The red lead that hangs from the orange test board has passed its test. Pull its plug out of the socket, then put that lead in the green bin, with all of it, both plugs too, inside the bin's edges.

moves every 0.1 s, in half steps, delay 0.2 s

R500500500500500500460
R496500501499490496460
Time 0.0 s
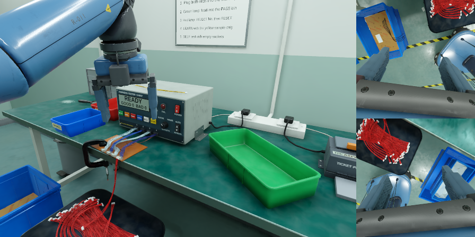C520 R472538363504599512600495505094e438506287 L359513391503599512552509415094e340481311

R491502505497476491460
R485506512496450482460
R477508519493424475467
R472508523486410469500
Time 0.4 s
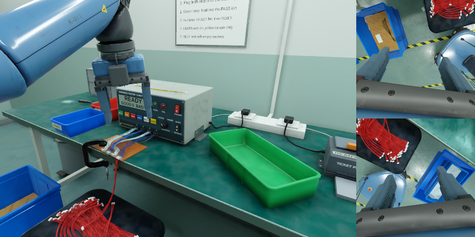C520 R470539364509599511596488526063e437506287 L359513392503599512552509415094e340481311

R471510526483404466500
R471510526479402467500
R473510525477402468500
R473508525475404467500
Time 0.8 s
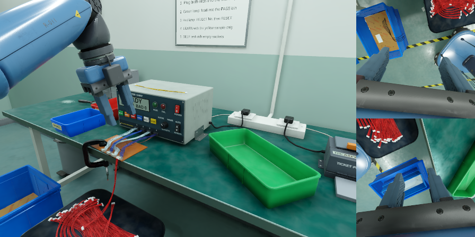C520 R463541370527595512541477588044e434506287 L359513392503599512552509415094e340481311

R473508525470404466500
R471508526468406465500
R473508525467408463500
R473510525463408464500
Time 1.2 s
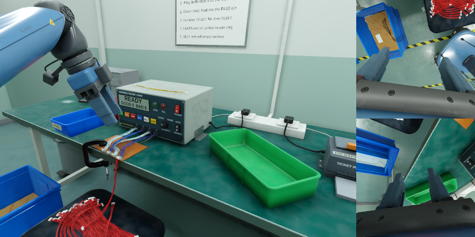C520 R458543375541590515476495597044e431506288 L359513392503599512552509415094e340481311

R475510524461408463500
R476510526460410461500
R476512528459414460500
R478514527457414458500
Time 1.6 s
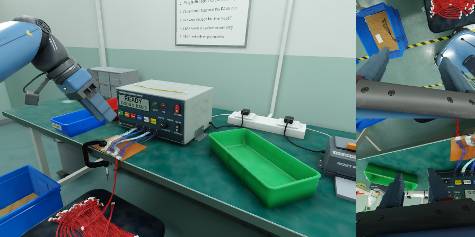C520 R451546382554580524421539547044e429506288 L359513392503599512552509415094e340481311

R478516527454416457500
R480518527453416453500
R480518527455418453500
R482520526454420451500
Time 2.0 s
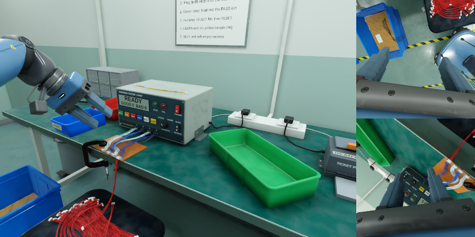C520 R447550388561571536432570477044e427505289 L359513392503599512552509415094e340481311

R483520528453420449500
R484520527453422447500
R486522526452424445500
R486524526453426443500
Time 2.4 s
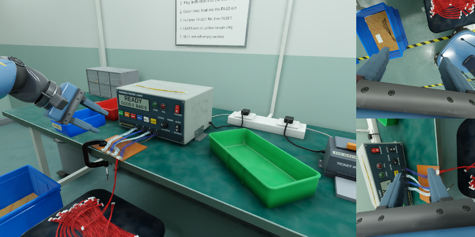C520 R443554394562562548483570431044e426505289 L359513392503599512552509415094e340481311

R486524526454426440500
R488524526456428439500
R491524522458430439500
R492520518466442449500
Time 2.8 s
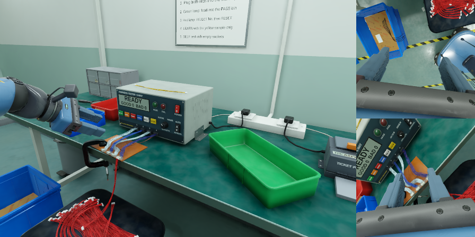C520 R440559400558554562552534422044e426505289 L359513392503599512552509415094e340481311

R494516513478460463500
R496508508488478479500
hold
hold
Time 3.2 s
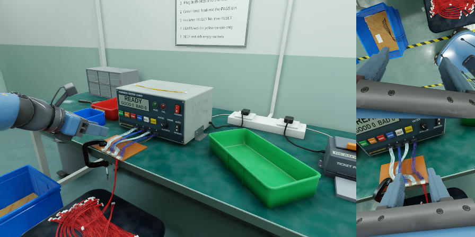C520 R439563403552550570581499441044e426505289 L359513392503599512552509415094e340481311

hold
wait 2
R500510500e500510500 L500508500e500510500
R500524500e500524500 L500524500e500524500
R500538500e500536500 L500538500e499538498
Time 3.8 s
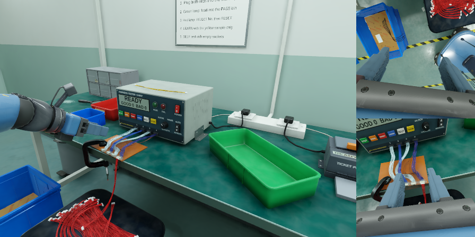C520 R439564403551550570580500441044e426506289 L359514392503599512552509415094e340482311

R500548500e501540502 L500548500e499544498
R500550500e499542503 L500550500e499544498
R500546500e501542502 L500546500e499542498
R500538500e500542500 L499540498e500542500
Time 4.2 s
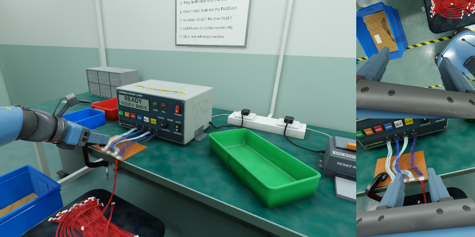C520 R439574403552550570580500441044e426515290 L359524392503599512552509415094e340491311

R500538500e501542497 L499538498e500542500
R499540498e501542497 L500540500e500542500
R500540500e499542498 L500540500e500542500
R500536500e501542497 L500536500e500540500
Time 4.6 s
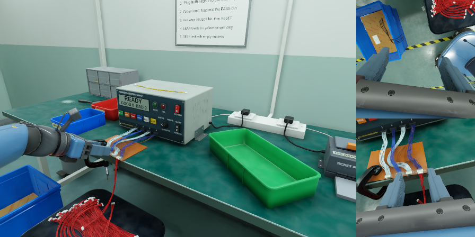C520 R439582403551550570580500441044e426524290 L359532391503599512552509415094e340500311

R500526500e502540495 L500526500e501536502
R499512498e502524495 Le501520502
hold
L501500497
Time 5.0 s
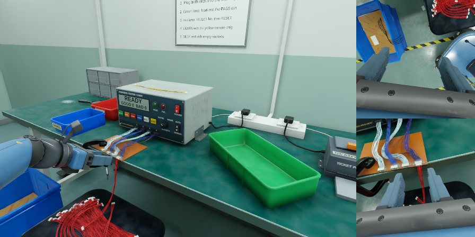C520 R439589403552550570580500441044e426532289 L359539392503599512552509415094e340507311

hold
hold
R503508503500500500478
R508518504
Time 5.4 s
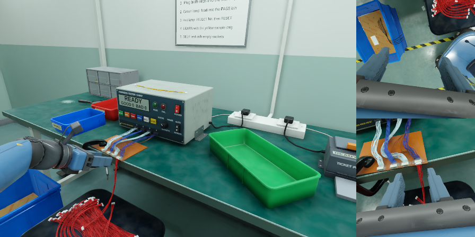C520 R439589402552550570580500441044e426532289 L359539391503599512552509415094e340507311

R511532507
R514542510
R517544511498500501500
R517538511
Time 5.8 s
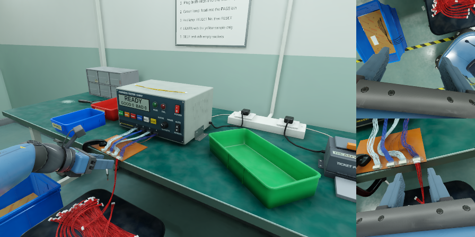C520 R441594404552550570580500441038e426531293 L359539391503599512552509415094e340507311

R515530512
R511522513
R509516512
R510510509
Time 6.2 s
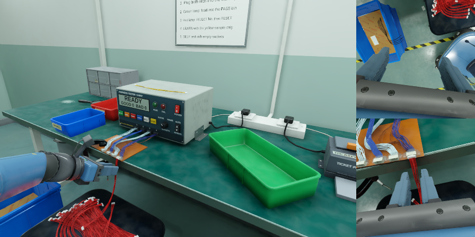C520 R444602407552550569580500441022e425528301 L359540391503599512552509415094e340507311

R507504506
hold
hold
R497500499500500500478
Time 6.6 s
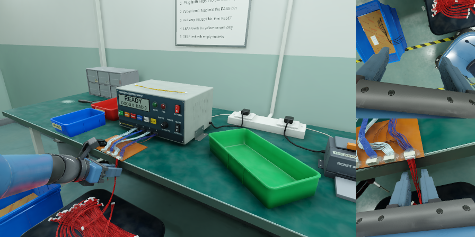C520 R446604408551550569580500441022e425527304 L359540391503599512552509415094e340507311

hold
R500498500
hold
hold
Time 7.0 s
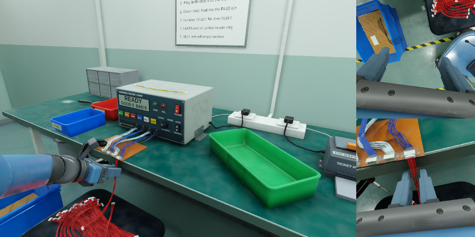C520 R446604408551550569580500441004e425527304 L359540391503599512552509415094e340507311

hold
hold
R495496493497500503500
R491490486494500507500
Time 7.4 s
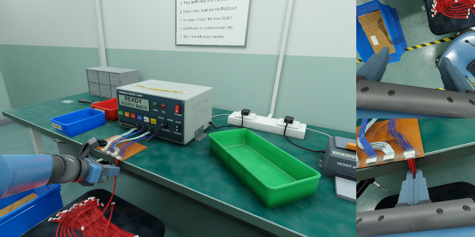C520 R446604408551551569580500441004e425527304 L359540391503599512552509415094e340507311

R487482481490500508500
R485476482486500509500
R487474481486500509500
R487474483488500509500
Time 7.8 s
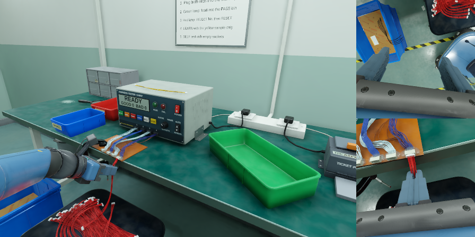C520 R443601405548559565580500441004e426530297 L359540391503599512552509415094e340507311

R484482480
R480490473
R478494470
R475494467500500500500
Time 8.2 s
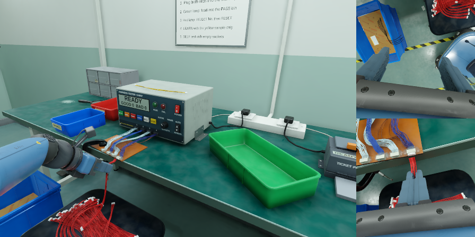C520 R440597401546564562580500440004e427531291 L360540392503599512552509415094e340507311

R475494467
R482494475 L497496497
hold
R499502498
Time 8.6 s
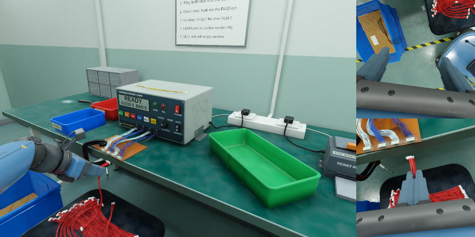C520 R436596395546564562580500441004e427532286 L359539391503599512552509415094e340507311

L503502503
hold
hold
R499498498
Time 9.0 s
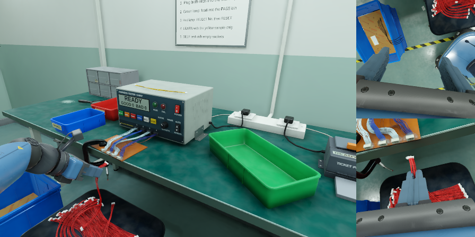C520 R436597395546564562580500440004e427532286 L359540392503599512552509415094e340507311

R499498498
R499498498 L500500500
hold
R500500500
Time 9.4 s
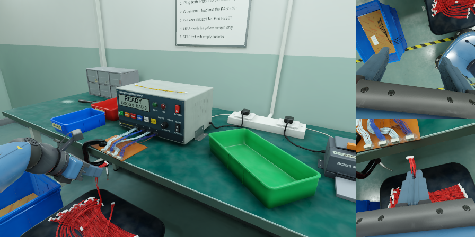C520 R436596395546564562580500440004e427532286 L359539391503599512552509415094e340507311

hold
hold
R502486499 L499498498
R506470500502502499500
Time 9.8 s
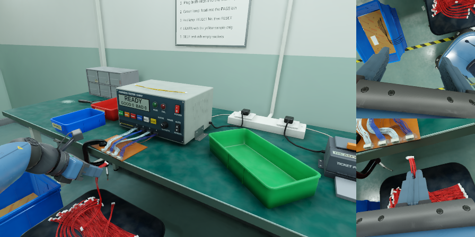C520 R436597395546564562580500440004e427532286 L359540392503599512552509415094e340507311

R515446499503504497500
R520422497505504496500
R523404498504506494500
R527394498504508494500
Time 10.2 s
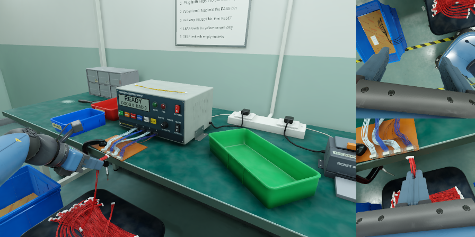C520 R438585395548562562579500439004e428533282 L359539392503599512552509415094e340507311

R534392500504508494500
R540396504506508493500
R548400510506508493500
R558404513506508493500
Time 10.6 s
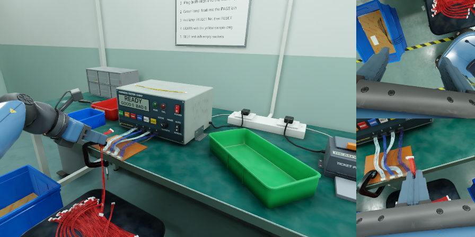C520 R447559395554557561575499434004e429533280 L359539391503599512552509415094e340507311

R568410517505508492500
R575416524505508492500
R583426527508510493500
R588434529508510493500
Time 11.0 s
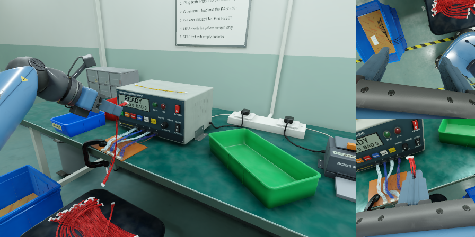C520 R460542399560552560572498430004e430532287 L359539391503599512552509415094e340507311

R591444532507508491500
R596452535505508492500
R598458534506510493500
R600462533508510493500
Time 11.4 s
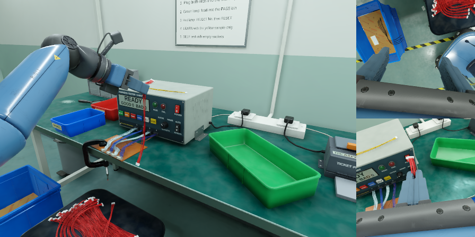C520 R480529406567546559567498426004e433530297 L359539391503599512552509415094e340507311

R601466535508508493500
R602468535506508493500
R602474535506508493500
R602480535506506493500
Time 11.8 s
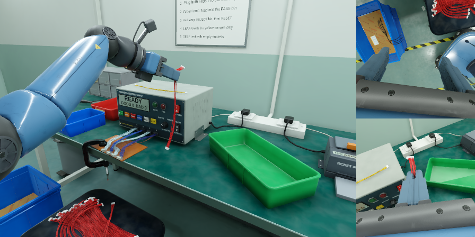C520 R506520415574538555560499420004e440525309 L359539391503599512552509415094e340507311

R602484535504506494500
R604486534504506494500
R606492533507506495500
R604496532507506495500
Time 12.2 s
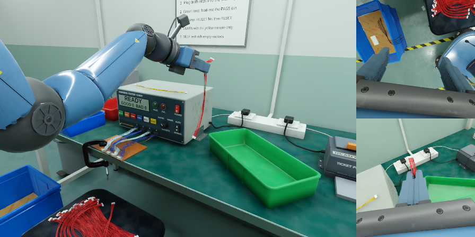C520 R529517423578533553556499417004e451517319 L359539391503599512552509415094e340507311

R594498529504506494500
R582498525503504497500
R558500517503502497500
R533500509
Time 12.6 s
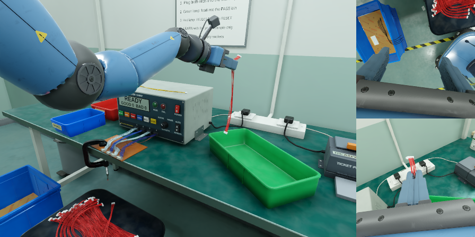C520 R550516429581529551553500415004e462506329 L359539392503599512552509415094e340507311

R513500506
hold
R497500499500502500500
R497502499
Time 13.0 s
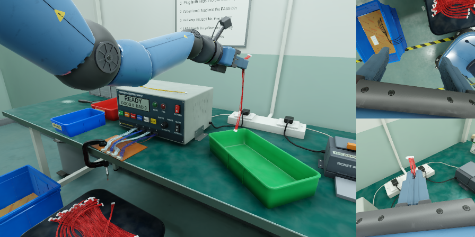C520 R553516430582528551553500415004e465502331 L359539391503599512552509415094e340507311

hold
hold
hold
hold
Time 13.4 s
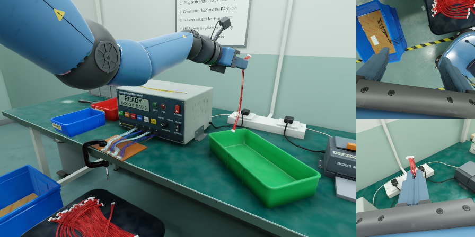C520 R553517430582528550552500415004e465502331 L359539392503599512552509415094e340507311

hold
R500514500499500503500
R502534499498502507500
R504562499494506513500
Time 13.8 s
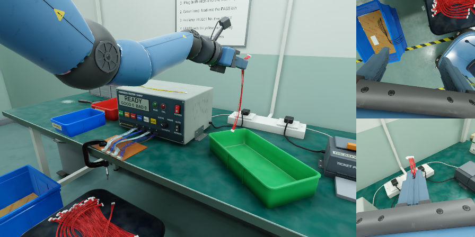C520 R552518430582529550552500415004e465502331 L359539391503599512552509415094e340507311

R506588493491510516500
R508598476488510519500
R509598454487508522500
R512582429487504524500
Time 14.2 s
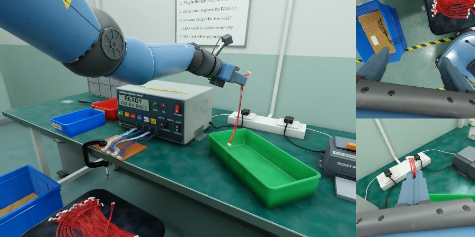C520 R554535428581541543547500412004e467497334 L359539392503599512552509415094e340507311

R514566410489502523500
R513554402491500522500
R512552400491500521500
R513552402489500521500
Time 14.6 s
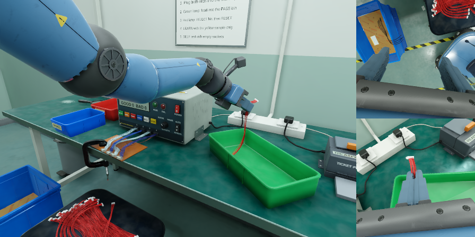C520 R557552409573558537545501411004e468508323 L359539391503599512552509415094e340507311

R513554403489500521500
R512562417489500521500
R507572431489500521500
R503582452487500524500
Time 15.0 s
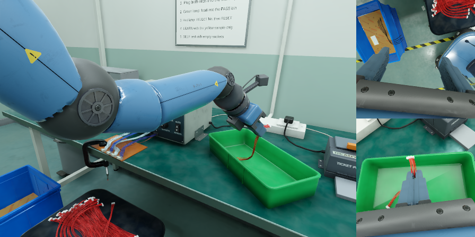C520 R559564389562572532545501411004e468515312 L359539391503599512552509415094e340507311

R500588470489500523500
R499576485492500518500
R497560492494500513500
R499542496496500508500
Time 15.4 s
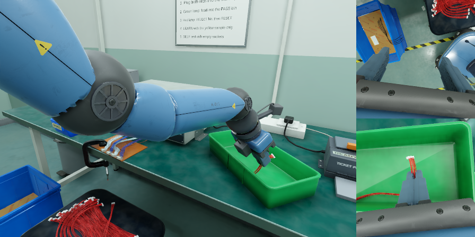C520 R560584381549584525545501411004e475510314 L359539391503599512552509415094e340507311

R499528496
R499514498
hold
hold
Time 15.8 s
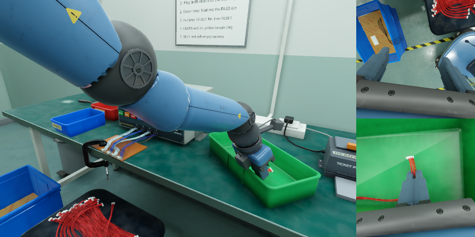C520 R560590381547585524545501411004e480503318 L359539391503599512552509415094e340507311

hold
hold
hold
R501500502
